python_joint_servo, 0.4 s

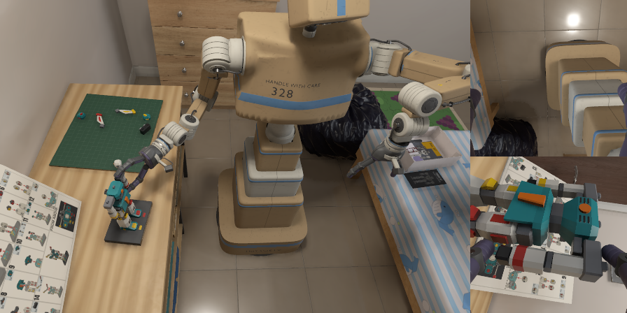R joints -25 6 25 128 19 -26 6, 344 -575 965, 76 -64 -11, 13 -1 99, 102, tips 0 -60 146, 0 59 146. L joints 114 32 -100 117 -84 19 -96, 346 221 996, 0 0 -100, 0 -100 0, 126, tips 0 75 146, 0 -74 147. Torso joints 498. Base. Camera 876 -313 1784, -61 9 -79, 6 100 7
right.servo_j([-0.433, 0.106, 0.438, 2.230, 0.328, -0.461, 0.096])
right.gripper.move(0.102)
right.move_thumb(0.000, -0.060, 0.146)
right.move_index(0.000, 0.059, 0.146)
left.servo_j([1.998, 0.560, -1.742, 2.035, -1.459, 0.328, -1.677])
left.gripper.move(0.126)
left.move_thumb(0.000, 0.075, 0.146)
left.move_index(0.000, -0.074, 0.147)
torso.move(0.498)
base.move(0.000, 0.000, 0.000)

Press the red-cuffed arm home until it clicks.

right.servo_j([-0.538, 0.016, 0.411, 2.338, 0.347, -0.421, 0.052])
right.gripper.move(0.101)
right.move_thumb(0.000, -0.059, 0.146)
right.move_index(0.000, 0.058, 0.146)
left.servo_j([1.999, 0.560, -1.741, 2.036, -1.460, 0.328, -1.676])
